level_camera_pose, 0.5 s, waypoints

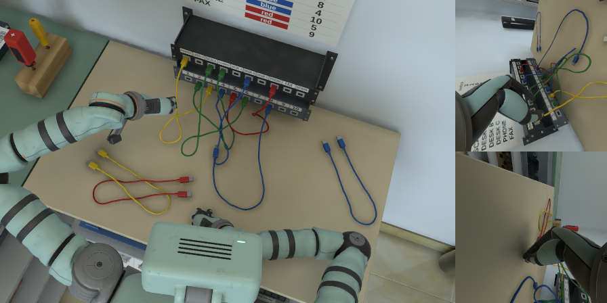R -14 1208 373, 16 76 63, -97 0 25, 0, tips 7 39 104, 15 38 104, 5 37 59. L -129 976 589, 1 74 67, -100 0 0, 14, tips 13 -21 104, 13 -57 105, 6 -37 62. Base. Camera 1219, 3 91 42, 100 -3 0
R496802343516576563403500525000t500500500i500500500m500500500 L468744397501574567400500500014t500500500i500500500m500500500 B500500500

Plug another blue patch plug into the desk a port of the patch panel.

R496802342516576563403500525014t506482501i498522502m500500503 B500499500
